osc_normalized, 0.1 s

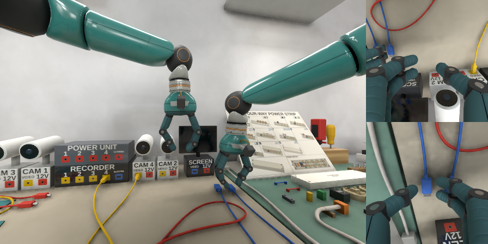R 584 -93 881, 7 5 -100, -24 97 4, 27, tips 0 -22 145, 12 21 146, -12 21 147. L 538 58 994, 7 -1 -100, -12 99 -2, 27, tips 0 22 146, 12 -22 146, -12 -21 147. Base. Head 7 0. Camera 195 11 1061, 99 12 0, 12 -99 0

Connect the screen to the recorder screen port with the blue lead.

[0.001, 0.001, -0.026, 0.000, 0.000, 0.000, 0.58, 0.000, 0.000, 0.000, 0.000, 0.000, 0.000, 0.000, 0.000, 0.000, 0.000, 0.000, 0.000, 0.000, 0.000, 0.000, 0.58, 0.000, 0.000, 0.000, 0.000, 0.000, 0.000, 0.000, 0.000, 0.000, 0.000, 0.000, 0.000, 0.000, 0.000]
